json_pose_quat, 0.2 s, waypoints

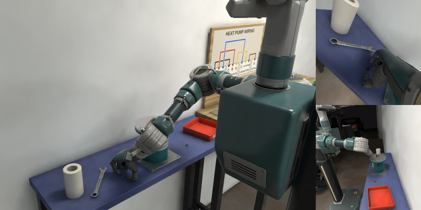R 477 107 780, 4 1 -100, 97 22 4, 23, tips 17 20 107, 16 73 107, 6 43 74, -10 40 66, -22 39 59. Camera -198 606 1407, 66 -65 -38, -69 -72 2
{"arm": {"position": [0.477, 0.107, 0.780], "rotation": [0.012, 0.624, 0.781, 0.014], "gripper": 0.023, "thumb": [0.017, 0.020, 0.107], "index": [0.016, 0.073, 0.107], "middle": [0.006, 0.043, 0.074], "ring": [-0.010, 0.040, 0.066], "little": [-0.022, 0.039, 0.059]}}

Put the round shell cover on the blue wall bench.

{"arm": {"position": [0.478, 0.107, 0.800], "thumb": [0.016, 0.020, 0.107], "middle": [0.006, 0.044, 0.073]}}
